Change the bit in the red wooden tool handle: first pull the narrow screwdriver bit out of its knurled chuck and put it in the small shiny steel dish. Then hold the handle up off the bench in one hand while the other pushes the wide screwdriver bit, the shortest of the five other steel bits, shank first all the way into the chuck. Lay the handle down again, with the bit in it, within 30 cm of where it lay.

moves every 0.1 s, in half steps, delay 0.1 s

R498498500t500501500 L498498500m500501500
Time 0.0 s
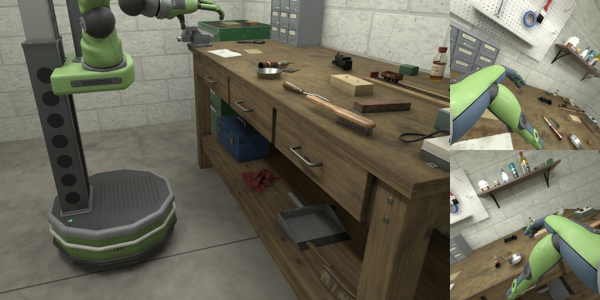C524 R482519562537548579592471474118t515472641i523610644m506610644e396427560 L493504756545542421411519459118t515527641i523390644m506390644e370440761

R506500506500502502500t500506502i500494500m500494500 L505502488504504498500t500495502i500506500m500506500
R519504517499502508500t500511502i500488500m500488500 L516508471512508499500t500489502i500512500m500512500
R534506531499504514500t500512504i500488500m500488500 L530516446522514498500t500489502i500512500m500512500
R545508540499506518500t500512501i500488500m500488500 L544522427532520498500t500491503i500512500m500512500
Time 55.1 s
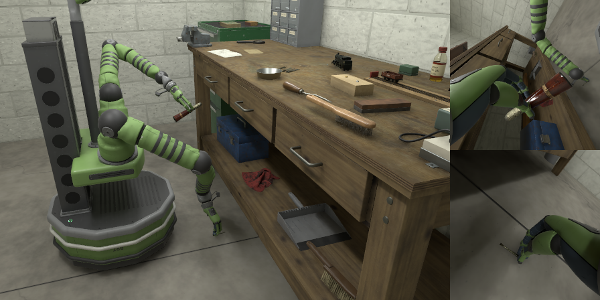C524 R484797646498600508552508415000t515534646i523547644m506546643e472669600 L448650732560580501465525590023t515476648i523439644m505439644e329573792

Rt500502500
hold
R500498500500498500500t500501500
R500494500500490500500t500497500i500504500m500505500
R500490500500480500500t500490500i501511500m500508500
R500484500500470502500t500487500i501513500m500513500
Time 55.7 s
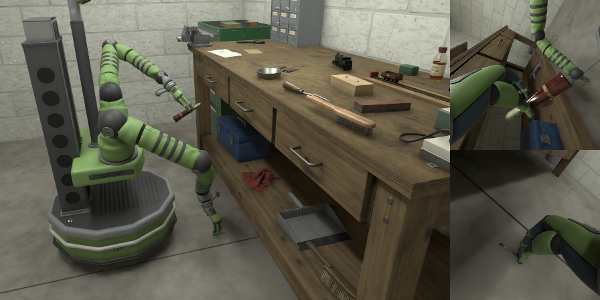C524 R484797646498600508554508416000t515533646i523548644m506548643e472669600 L448650732560580501465525590023t515476648i523439644m505439644e329573792

R500482500500462502500t500489500i500511500m500512500
R500486500500458502500
R498492498500456502500
R498496498500456502500
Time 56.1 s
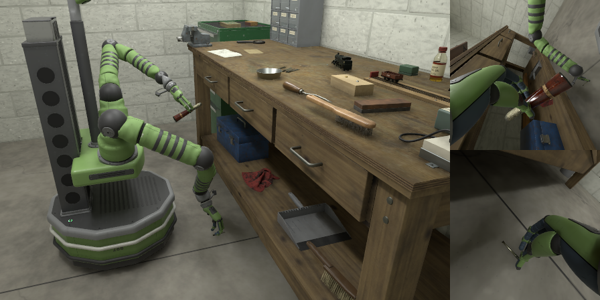C524 R484794646495600507571508430024t515522647i523561643m506561643e475664600 L448650732560580501465525590023t515476648i523439644m505439644e329573792

R496498498500454502500e510480496
R496500498500454502500
R496500498500454502500
R496500498500456504500
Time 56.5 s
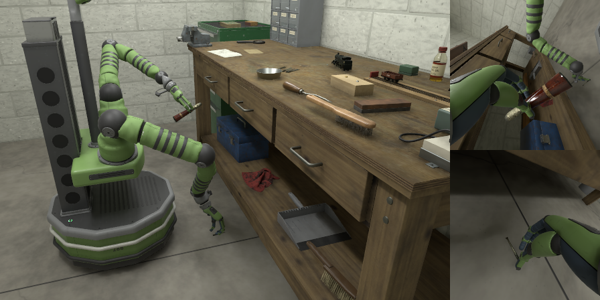C524 R483794645492600505587509451025t515521647i523561644m506562643e477660600 L448650732560580501465525590023t515476648i523439644m505439644e329573792

R496498500500456504500
R496500498500456502500
R496500500500454502500
R496500500502454502500e506484496
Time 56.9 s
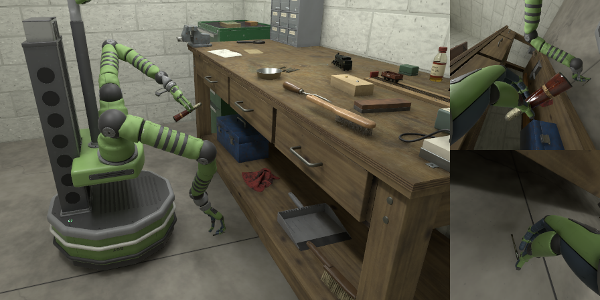C524 R482794645490599502596511475025t515521647i523561644m506562643e478656600 L448650732560580501465525590023t515476648i523439644m505439644e329573792

R496498498500454502500
R496500498500456502500
R496500498500456502500
R496500500500456502500 Lt500477498m501509496
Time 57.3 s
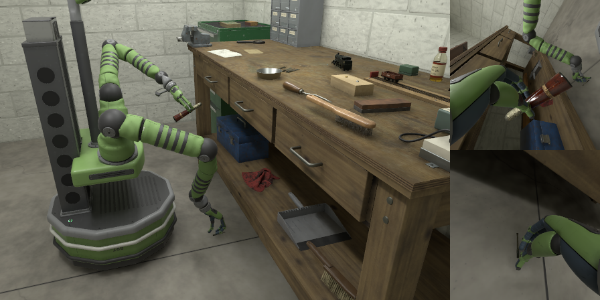C524 R482795645488599499599512501025t515521647i523561644m506562643e479653600 L448650732560580501465525590023t515476648i523439644m505439644e329573792

R496498498500456502500
R496498500500460502500
R496500498500466502500e504492490
R496500500502472502500
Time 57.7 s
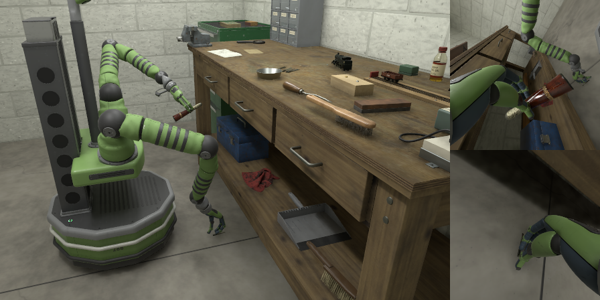C524 R481795644488599496596513526025t515521647i523561644m506562643e480650601 L448650732560580501465525590023t513477647i524439643m506438644e329573792

R498500498502480502500 Lt503477499m499510496
hold
hold
R500498500500498500500
